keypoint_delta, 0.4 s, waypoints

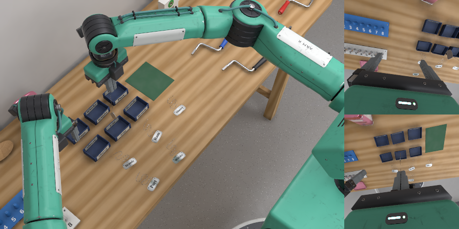R -169 974 688, 0 100 0, 63 -1 78, 0. L -303 1041 523, 0 100 0, 63 0 78, 110. Camera 2043, 0 85 52, 100 0 0

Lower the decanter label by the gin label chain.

R501500500498500496503500503 L502499500499501500499500500
